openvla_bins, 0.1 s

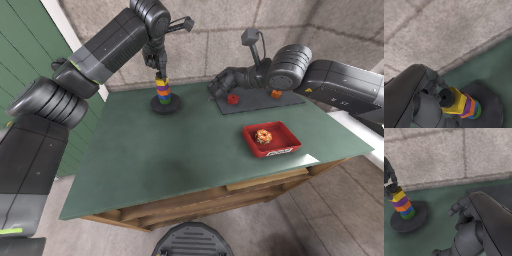R 69 -132 452, -70 41 59, 11 -75 66, 44, tips 15 6 125, 15 87 125, 6 44 74, -10 40 66, -22 39 60. L -119 -215 516, 0 66 75, 35 70 -62, 32, tips 15 -16 124, 14 -82 125, 6 -44 74, -10 -40 66, -21 -39 60. Base. Head 2 39. Camera 403, -1 -66 -75

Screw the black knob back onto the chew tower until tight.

128 128 128 128 128 128 117 128 128 128 128 128 128 128 128 128 128 128 128 128 128 128 133 133 124 128 128 128 81 128 128 128 128 128 128 128 128 128 128 128 128 128 128 128 128 128 128 128 128
